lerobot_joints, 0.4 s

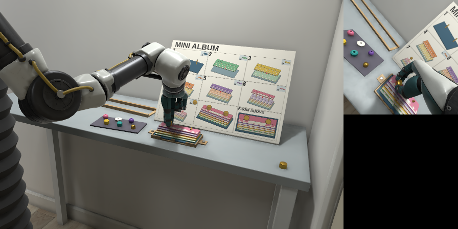R joints 17 24 88 43 -74 -34, 512 -321 43, 0 0 -100, 84 54 0, 11, tips 14 33 124, 24 57 126, 6 61 125, -10 40 59, -21 40 54. Torso joints 416. Base. Camera -158 -829 390, 75 56 -36, 61 -79 4
{"j1.pos": 17.0, "j2.pos": 23.6, "j3.pos": 88.5, "j4.pos": 43.5, "j5.pos": -74.1, "j6.pos": -33.6, "grip.pos": 12, "thumb_x.pos": 14.1, "thumb_y.pos": 32.5, "thumb_z.pos": 124.3, "index_x.pos": 24.2, "index_y.pos": 56.6, "index_z.pos": 125.6, "middle_x.pos": 6.4, "middle_y.pos": 60.9, "middle_z.pos": 125.2, "ring_x.pos": -9.6, "ring_y.pos": 40.0, "ring_z.pos": 59.2, "little_x.pos": -21.3, "little_y.pos": 40.0, "little_z.pos": 53.9, "t1.pos": 416.4, "forward.pos": 0.0, "left.pos": 0.0, "turn_left.pos": 0.0}

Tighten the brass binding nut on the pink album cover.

{"j1.pos": 12.2, "j2.pos": 11.7, "j3.pos": 93.7, "j4.pos": 3.5, "j5.pos": -69.5, "j6.pos": 13.1, "grip.pos": 0, "thumb_x.pos": 16.6, "thumb_y.pos": 43.3, "thumb_z.pos": 121.4, "index_x.pos": 22.8, "index_y.pos": 50.9, "index_z.pos": 123.6, "middle_x.pos": 6.1, "middle_y.pos": 55.1, "middle_z.pos": 123.1, "ring_x.pos": -10.5, "ring_y.pos": 41.6, "ring_z.pos": 56.1, "little_x.pos": -21.5, "little_y.pos": 41.6, "little_z.pos": 51.1, "t1.pos": 416.4, "forward.pos": -0.1, "left.pos": 0.1, "turn_left.pos": 0.0}
